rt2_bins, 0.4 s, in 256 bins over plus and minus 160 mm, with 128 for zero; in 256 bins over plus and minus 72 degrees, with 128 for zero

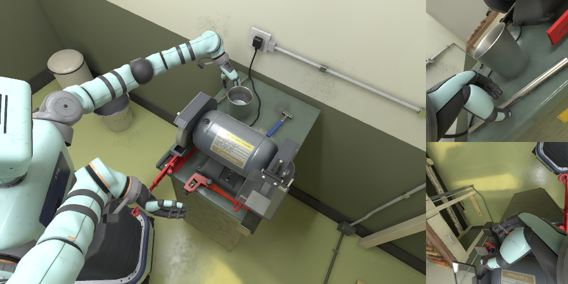R 469 -73 224, 99 -15 -4, -4 1 -100, 52, tips 12 7 104, 18 72 105, 3 72 105. L 643 501 30, 6 -5 -100, -80 59 -7, 30, tips 12 -16 105, 18 -58 105, 4 -58 105. Camera 520 -259 842, 4 52 -85, 100 -3 3

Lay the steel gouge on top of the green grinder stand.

0 128 128 128 128 128 128 89 128 128 128 128 128 128 128 128 128 106 136 175 128 128 128 103 128 134 128 128 121 128 128 121 128
